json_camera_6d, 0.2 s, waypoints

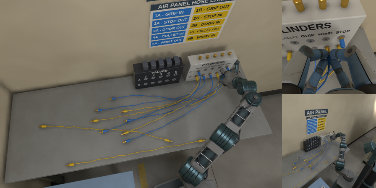R 501 -117 1280, -3 -33 94, 73 64 25, 14, tips 0 -15 157, 15 0 157, 0 18 158, -17 0 158. Base. Camera 1226, 1 -45 -89
{"arm": {"position": [0.501, -0.117, 1.280], "rotation": [0.684, -0.694, -0.222, 0.729, 0.639, 0.246], "gripper": 0.014, "thumb": [0.000, -0.015, 0.157], "index": [0.015, 0.000, 0.157], "middle": [0.000, 0.018, 0.158], "ring": [-0.017, 0.000, 0.158]}, "base": [0.000, 0.000, 0.000]}

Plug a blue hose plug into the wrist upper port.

{"arm": {"position": [0.498, -0.131, 1.295], "rotation": [0.633, -0.750, -0.194, 0.767, 0.572, 0.292], "gripper": 0.000, "thumb": [0.000, -0.015, 0.157], "index": [0.015, 0.000, 0.157], "middle": [0.000, -0.005, 0.146], "ring": [0.004, 0.000, 0.146]}, "base": [0.000, 0.000, 0.000]}
